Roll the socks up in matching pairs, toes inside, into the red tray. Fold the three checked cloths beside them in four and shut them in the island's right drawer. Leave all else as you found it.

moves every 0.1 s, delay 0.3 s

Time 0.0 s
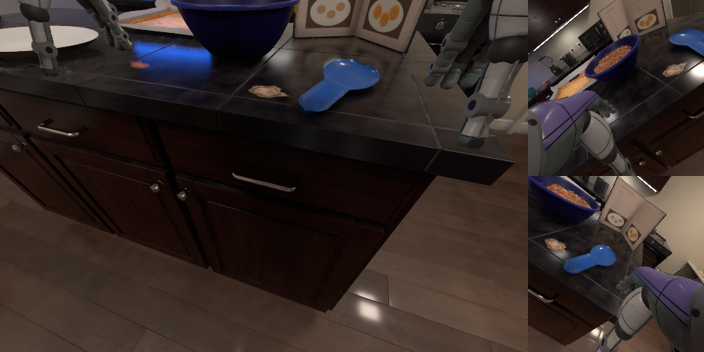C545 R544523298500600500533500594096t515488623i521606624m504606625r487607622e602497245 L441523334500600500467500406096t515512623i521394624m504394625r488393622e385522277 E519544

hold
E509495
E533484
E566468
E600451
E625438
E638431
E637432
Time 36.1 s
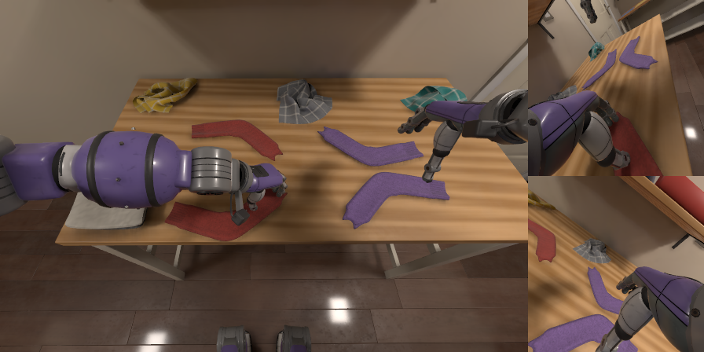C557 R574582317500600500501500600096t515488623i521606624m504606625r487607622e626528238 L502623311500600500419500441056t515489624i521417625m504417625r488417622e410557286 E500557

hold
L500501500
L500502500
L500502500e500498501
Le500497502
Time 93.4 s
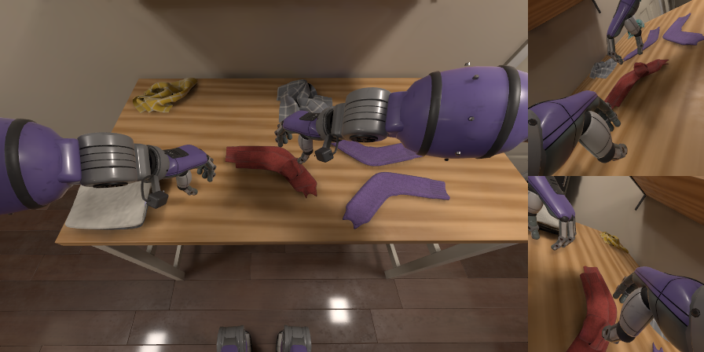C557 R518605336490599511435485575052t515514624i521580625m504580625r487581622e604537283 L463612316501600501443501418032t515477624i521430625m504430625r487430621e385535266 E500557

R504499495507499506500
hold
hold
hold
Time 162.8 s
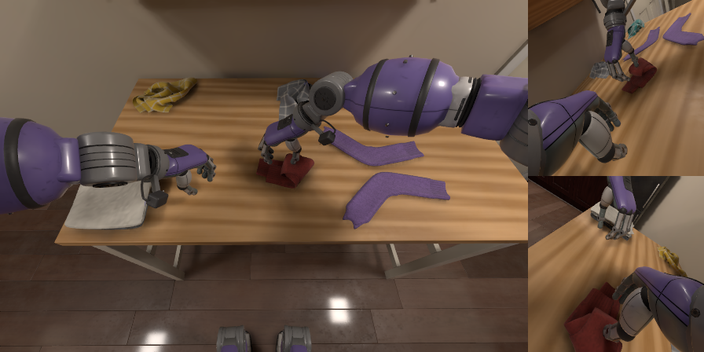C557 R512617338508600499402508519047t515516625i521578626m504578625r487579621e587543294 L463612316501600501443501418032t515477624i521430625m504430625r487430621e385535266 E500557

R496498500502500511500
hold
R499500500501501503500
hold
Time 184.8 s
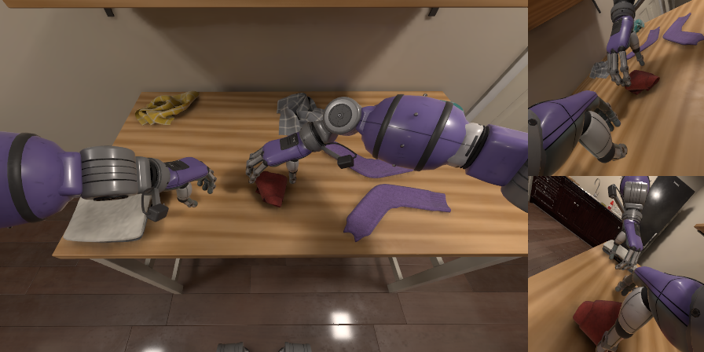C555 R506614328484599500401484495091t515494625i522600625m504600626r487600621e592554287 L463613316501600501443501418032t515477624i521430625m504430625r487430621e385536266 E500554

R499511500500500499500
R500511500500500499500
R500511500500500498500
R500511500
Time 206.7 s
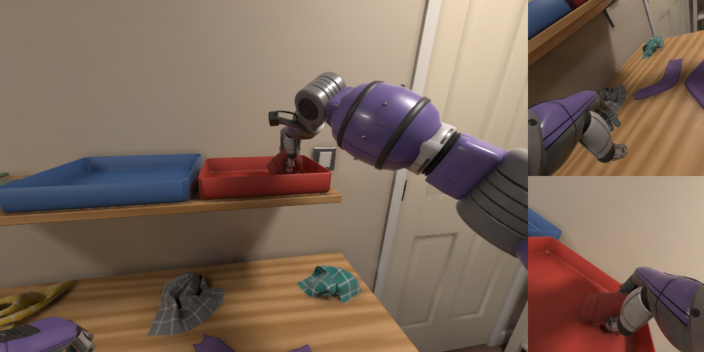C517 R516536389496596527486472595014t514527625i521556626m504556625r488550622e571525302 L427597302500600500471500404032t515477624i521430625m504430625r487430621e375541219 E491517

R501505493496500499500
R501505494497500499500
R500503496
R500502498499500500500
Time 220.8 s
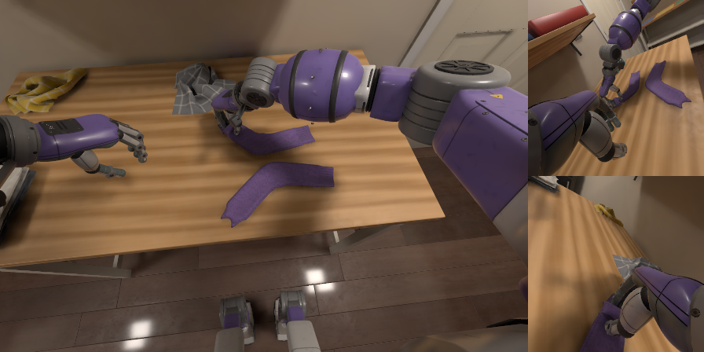C563 R476622350499600501421499562022t514524625i521559626m504561625r488562622e562555305 L436590302506600507433509427029t515475624i521431625m504431625r487431621e375528223 E494563

Rt500508499i500492498m500494499r500495500
Rm500495500r500495500
Rt500505500m500496500r500495500
Rt500506500m500495500r500495500
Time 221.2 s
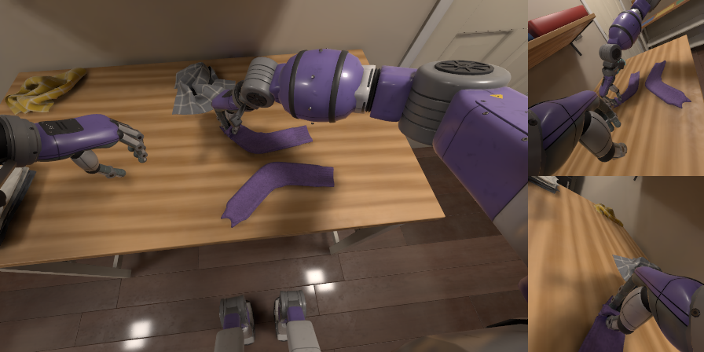C563 R476622350499600501421498562006t515531624i521550625m504554625r488556622e562555305 L436590302506600507433509427029t515475624i521431625m504431625r487431621e375528223 E494563

Rt500507500m500495500r500495500
Rt501508498i499497499m500498499r500496500
Rt502520493i498489496m501495497
Rt503530487i498483492m501492495
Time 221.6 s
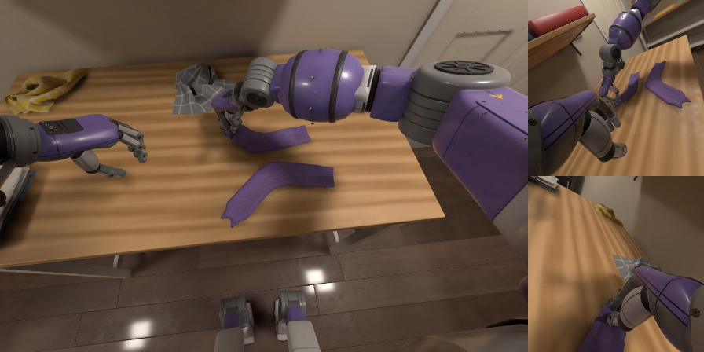C563 R476622350499600501421498562001t515534625i521549625m504549626r488549622e562555305 L436590302506600507433509427029t515475624i521431625m504431625r487431621e375528223 E494563

Rt504531486i498481491
Rm501492496
hold
hold
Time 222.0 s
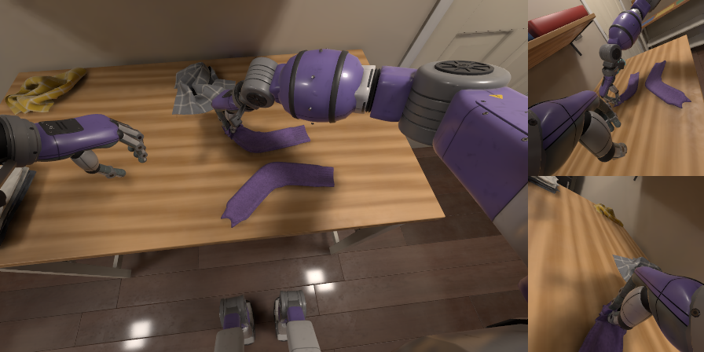C563 R476622350499600501421498562000t514536625i521550625m503548625r488547622e562555305 L436590302506600507433509427029t515475624i521431625m504431625r487431621e375528223 E494563

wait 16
R501495499
R502488499
R502483499
R502483499
R501489499
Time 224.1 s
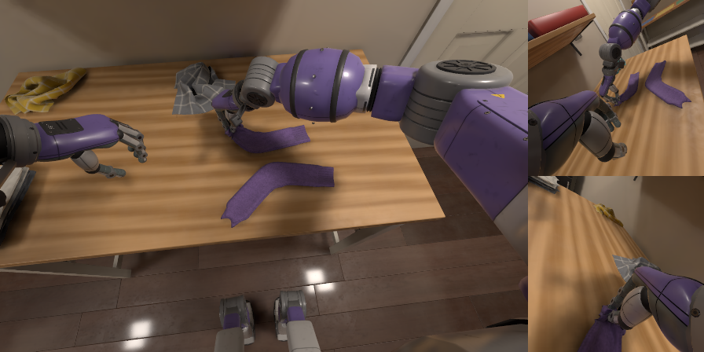C563 R477620350499600501421498562000t515537625i522550625m504548625r488547622e563554305 L436590302506600507433509427029t515475624i521431625m504431625r487431621e375528223 E494563

hold
hold
hold
hold
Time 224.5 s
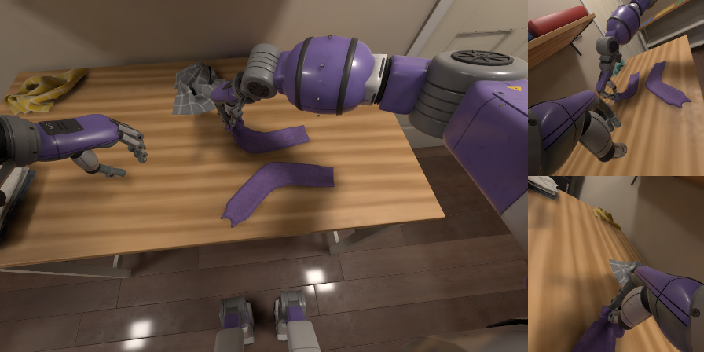C563 R477615350499600501421498562000t515537625i522550625m504548625r488547622e565552306 L436590302506600507433509427029t515475624i521431625m504431625r487431621e375528223 E494563

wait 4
R506487499498501501500
R511474498497502503500
R514467498496502503500e519481500
R515467497495502503500e518481500
R514467498496502502500e517482500
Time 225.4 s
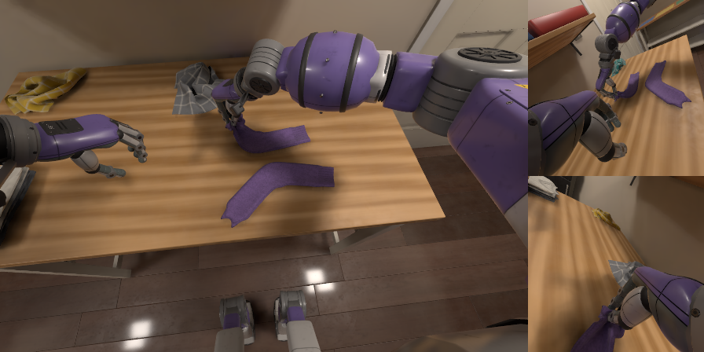C563 R479610349497600499422498563000t515537625i522550625m504548625r488547622e568550306 L436590302506600507433509427029t515475624i521431625m504431625r487431621e375528223 E494563

R514468498496503502500e517485499
R513467498495503503500e515485498
R514467498495503503500
R518469498496504503500
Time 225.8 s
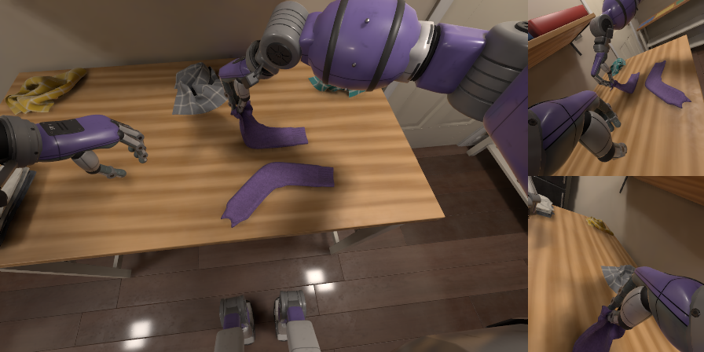C563 R485596348493600494425499566000t515537625i522550625m504548625r488547622e575542305 L436590302506600507433509427029t515475624i521431625m504431625r487431621e375528223 E494563

R522471498497507503500
R523471498497508503500
R523471497496508504500
R523471497496508504500
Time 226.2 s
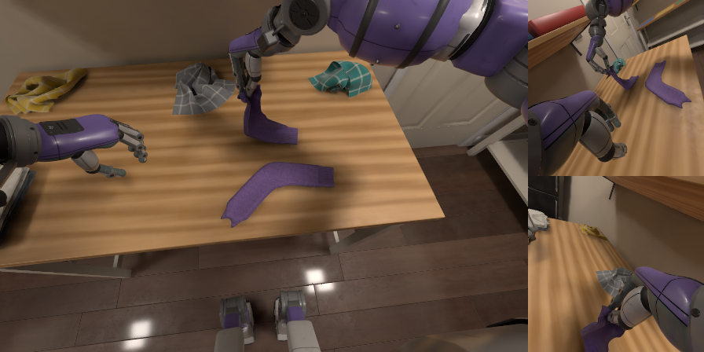C563 R492583347488599489430499571000t515537625i522550625m504548625r488547622e583537303 L436590302506600507433509427029t515475624i521431625m504431625r487431621e375528223 E494563

R524470497497508504500e521485488
R525470497497508503500
R524470497497508503500
R524471497496508504500
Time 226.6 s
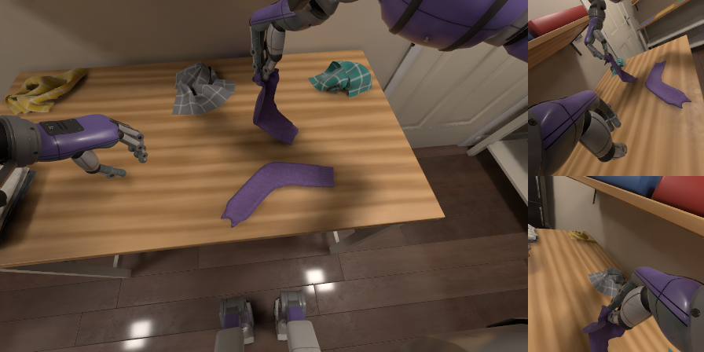C563 R502571346481597486438499579000t515537624i522550625m504548625r488547622e593532298 L436590302506600507433509427029t515475624i521431625m504431625r487431621e375528223 E494563

R523472498497508504500
R520481497498511502500
R516492496499513501500
R514497495499515501500
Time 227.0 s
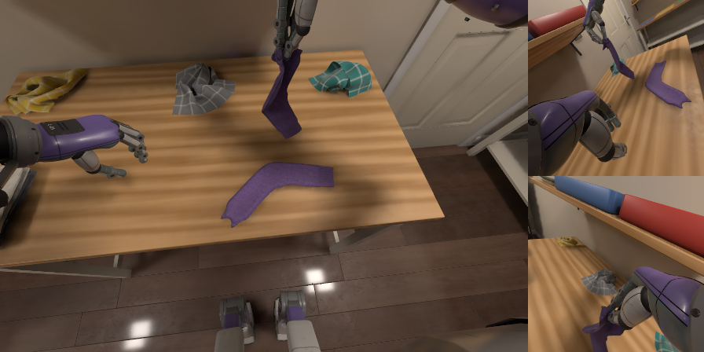C563 R512558345474595485448499586000t514537624i522550625m504548625r488547622e600528293 L436591302506600507433509427029t515475624i521431625m504431625r487431621e375528223 E494563

R513498495500515500500
R513497496500515500500
R513498496500515500500
R513498495500515501500
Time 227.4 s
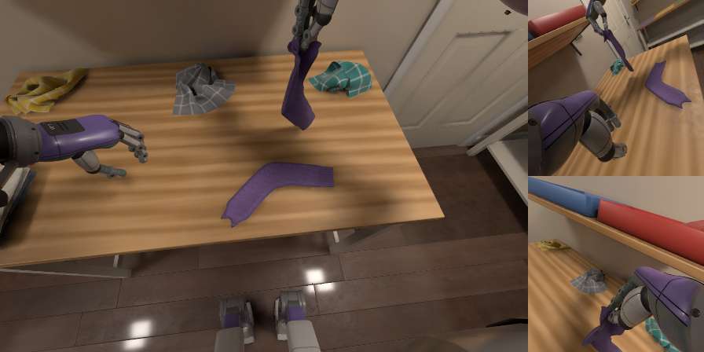C563 R518556343470595490467499594000t514537624i522550625m504548625r488547622e605527288 L436591302506600507433509427029t515475624i521431625m504431625r487431621e375528223 E494563

R513498495500515501500e507495492
R514498495499515500500
R513497495499515500500
R513497495500514500500
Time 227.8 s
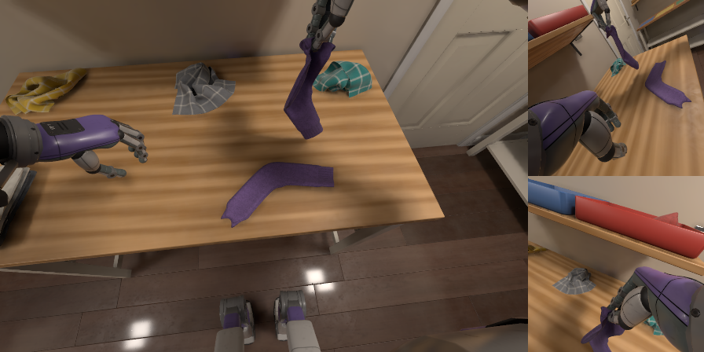C563 R523555341467594497488499599000t514537624i522549625m504548625r488547622e608525285 L436590302506600507433509427029t515475624i521431625m504431625r487431621e375528223 E494563

R513498495500514500500
R513498496500515500500
R513497496500515501500
R513497495500515501500
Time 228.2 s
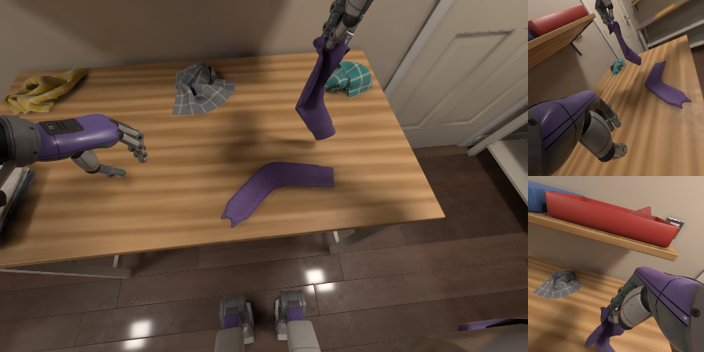C563 R529554339467594503509500600000t514537624i522549625m504548625r488547622e610524282 L436590302506600507433509427029t515475624i521431625m504431625r487431621e375528223 E494563

R513498495500515500500
R510500494499514500500
R508501494499512500500
R508501494500512500500
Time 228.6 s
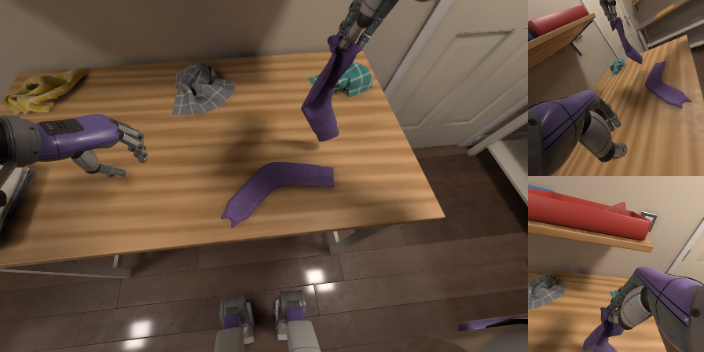C563 R534552338467594511531500595000t514537624i522549625m504549625r488547622e611523281 L436590302506600507433509427029t515475624i521431625m504431625r487431621e375528223 E494563

R508502494500512499500
R507502493500512499500e498496503
R507502493500512500500
R507501493500512500500
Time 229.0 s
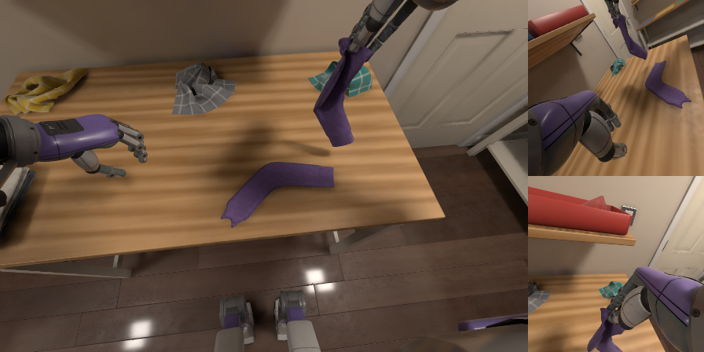C563 R538553335470594516547500588000t514537624i522549625m504549625r488547622e611523282 L436590302506600507433509427029t515475624i521431625m504431625r487431621e375528223 E494563

R507502494499512500500
R507502494499512500500
R508502494500512499500
R507502494500512499500
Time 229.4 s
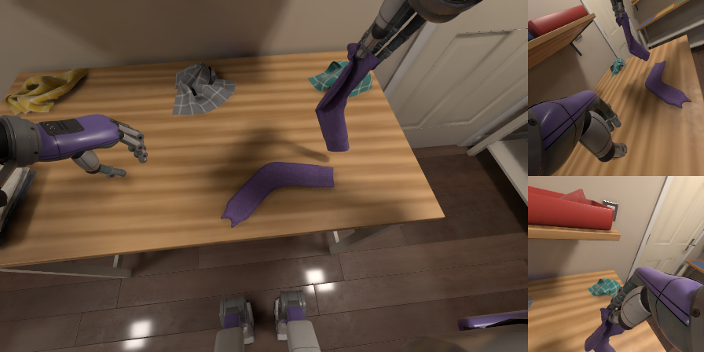C563 R541554333473594521562500578000t514537624i522549625m504549625r488547622e610522283 L436590302506600507433509427029t515475624i521431625m504431625r487431621e375528223 E494563

R507502494500512500500
R507502493500512500500e498494503
R507502494500511500500e497489502
R505502495500508500500e498491501
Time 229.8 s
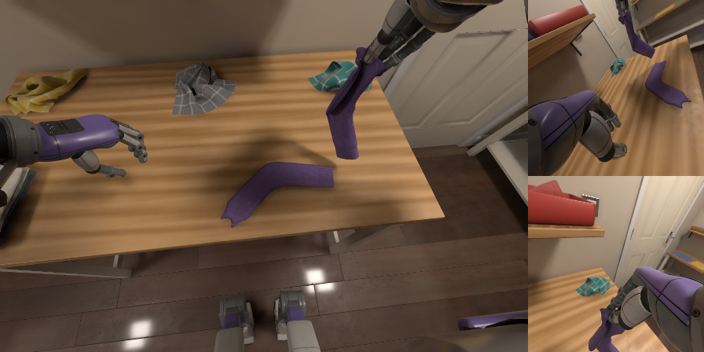C563 R544555330477594526575500566000t514537624i522549625m504549625r488547622e608523285 L436590302506600507433509427029t515475624i521431625m504431625r487431621e375528223 E494563

R503502496499505500500e498495501
R502502497499503500500e499494500
R502503498500503499500e498494501
R501503498500503500500e498496501
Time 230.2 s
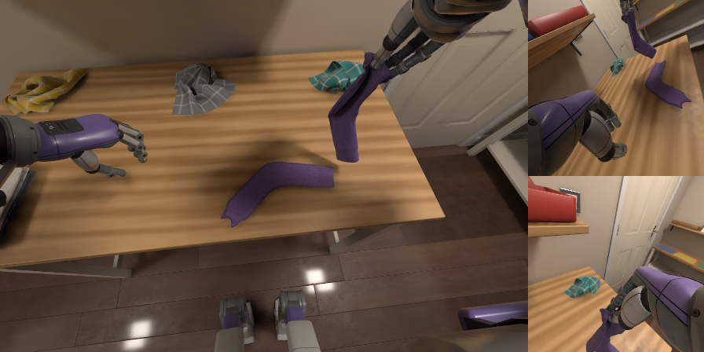C563 R547555328480594528582500557000t514537624i522549625m504549625r488547622e608519285 L436590302506600507433509427029t515475624i521431625m504431625r487431621e375528223 E494563

R501502498500503500500e498495501
hold
hold
R500500499
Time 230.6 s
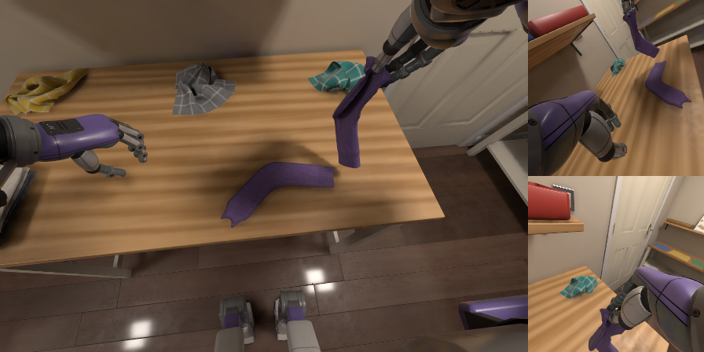C563 R547557327482594529585500553000t513537624i522549625m504549625r488547622e607517285 L436590302506600507433509427029t515475624i521431625m504431625r487431621e375528223 E494563

hold
hold
hold
hold
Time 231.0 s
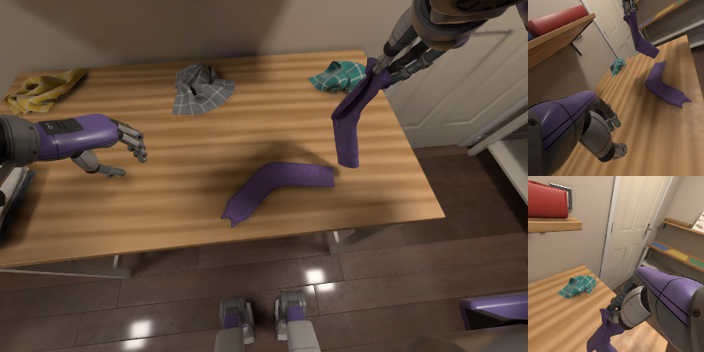C563 R547556327482594529585500553000t513537624i522549625m504549625r488547622e607517285 L436590302506600507433509427029t515475624i521431625m504431625r487431621e375528223 E494563

hold
hold
hold
hold
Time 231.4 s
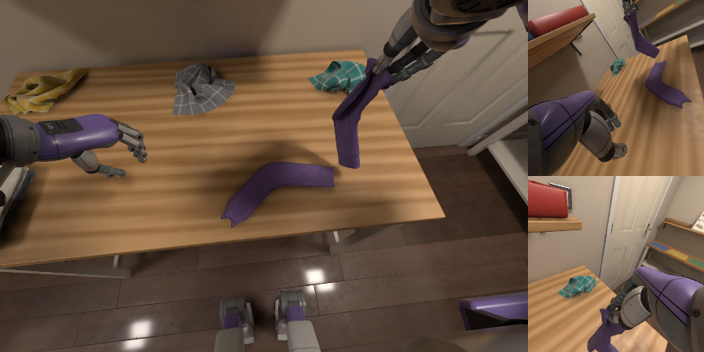C563 R547556327482594529585500553000t513537624i522549625m504549625r488547622e607517285 L436590302506600507433509427029t515475624i521431625m504431625r487431621e375528223 E494563

R499503500
R497506500
R496508500500499500500
R496508500
R495510498500498500500
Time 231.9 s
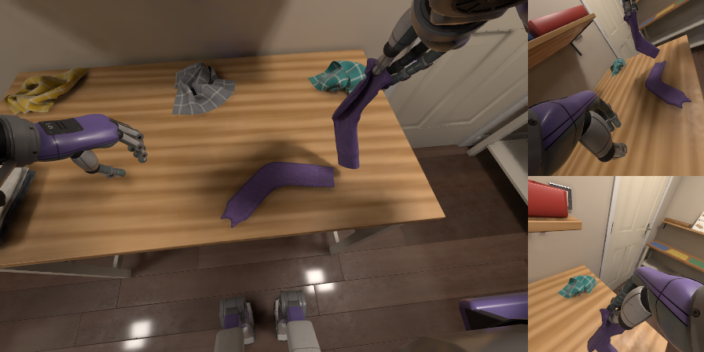C563 R547557327482594529585500553000t513537624i522549625m504549625r488547622e607517286 L436590302506600507433509427029t515475624i521431625m504431625r487431621e375528223 E494563

R493512496
R492513495
R492513496500499500500
R492512496500499501500
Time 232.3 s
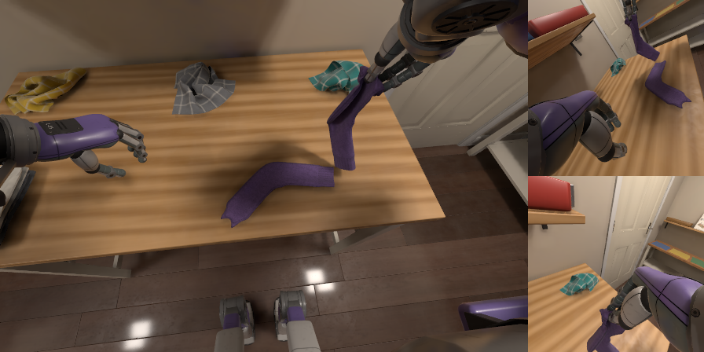C563 R545561327482594529584500554000t513537624i522549625m504549625r488547622e606519287 L436590302506600507433509427029t515475624i521431625m504431625r487431621e375528223 E494563

R491510495499498501500
R491509495
R491510495499499501500
R491510495499499501500
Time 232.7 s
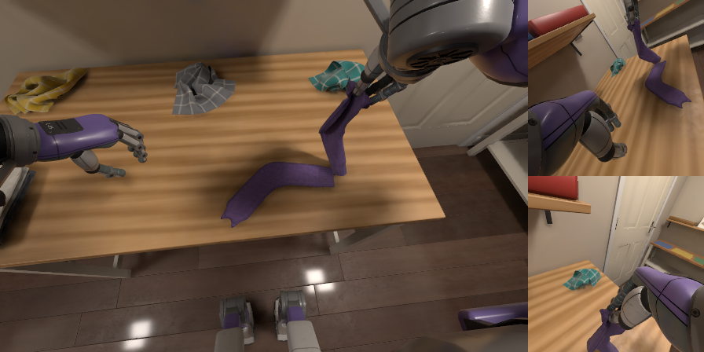C563 R542566325481594528583501555000t513537624i522549625m504549625r488547622e603521290 L436590302506600507433509427029t515475624i521431625m504431625r487431621e375528223 E494563

R491510495499499501500
R491509495500499501500e493501506
R491509495500499501500
R491510495499499501500
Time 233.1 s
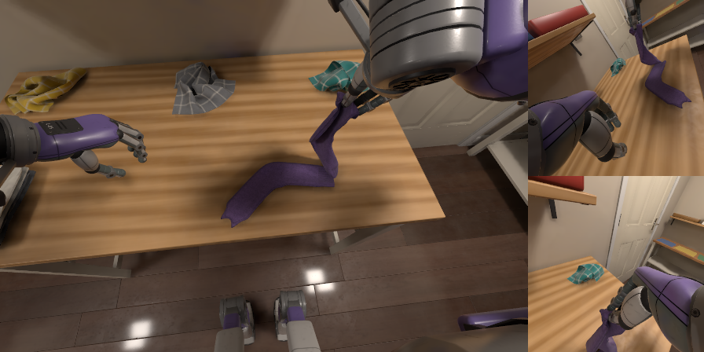C563 R538570322479594527582502557000t514537624i522549625m504549625r488547622e600524293 L436590302506600507433509427029t515475624i521431625m504431625r487431621e375528223 E494563

R490511495499499500500
R490510495499499500500
R489511495499499499500
R489511495499499499500
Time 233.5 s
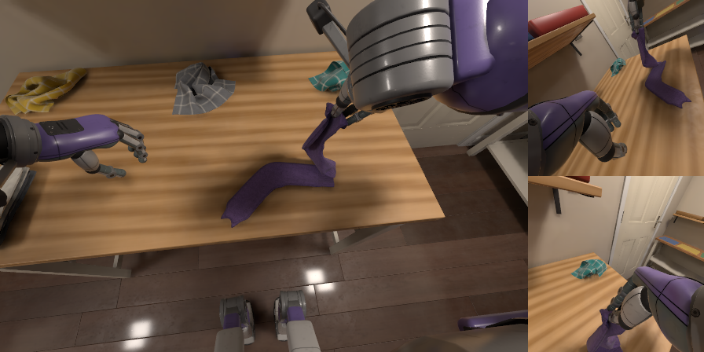C563 R534575320477594525581504558000t514537624i522549625m504549625r488547622e597525296 L436590302506600507433509427029t515475624i521431625m504431625r487431621e375528223 E494563

R489511494
R490511494499499500500
R490511494499498500500
R489510495
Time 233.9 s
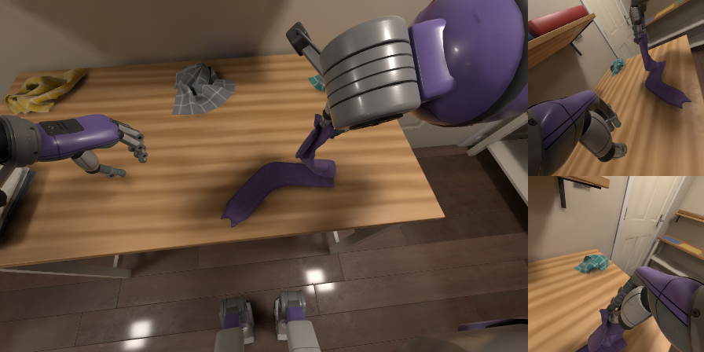C563 R529579318478595524581503559000t514537624i522549625m504549625r488547622e592528299 L436590302506600507433509427029t515475624i521431625m504431625r487431621e375528223 E494563

R490511494499499499500
R490511495499499499500
R491510495499498499500e487503506
R491509496499498498500
